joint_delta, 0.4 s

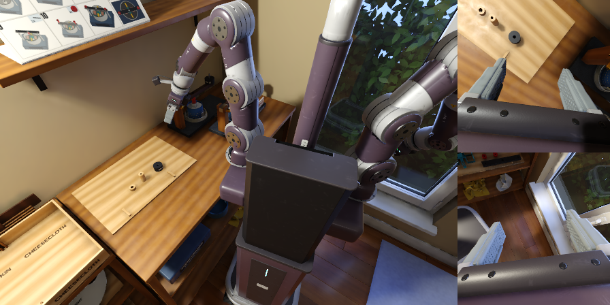R joints 58 -6 25 137 66 48 -2, 297 -280 252, 56 38 -73, 80 -46 38, 94. L joints 69 4 -2 134 -33 25 -118, 133 528 295, -9 42 -90, 97 23 1, 80. Torso joints 732. Base. Camera -496 14 848, 65 27 -71, 37 -93 -2

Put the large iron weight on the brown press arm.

L500503502498496498504500 B500500500
